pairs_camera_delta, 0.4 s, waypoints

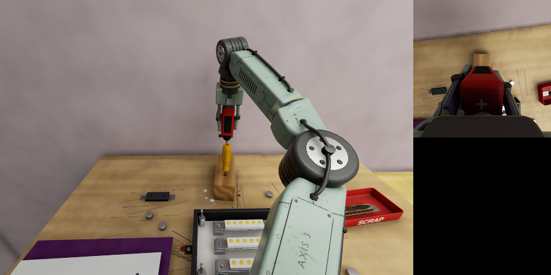R 75 -48 677, 2 76 65, 99 5 -9, 41. Base. Camera 514, 0 -88 -48

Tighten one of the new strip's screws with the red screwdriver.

position x=+51 y=+7 z=-15 rotation rx=+0.0 ry=-4.4 rz=-1.8 grip=-11 | base forward=+0 left=+0 turn_left=+0.0
